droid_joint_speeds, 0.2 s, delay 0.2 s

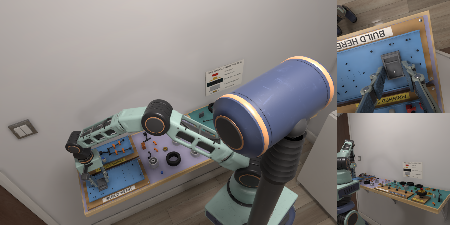R joints -28 54 15 64 -13 64 64, 541 371 49, -1 -1 -100, 35 94 -1, 40. Torso joints 356. Base. Camera -163 458 1005, 57 -43 -70, -68 -72 -11

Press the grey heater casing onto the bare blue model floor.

[0.01, -0.07, 0.01, 0.03, 0.01, 0.04, -0.01, 0.64, 0.001, 0.000, 0.000, 0.00]
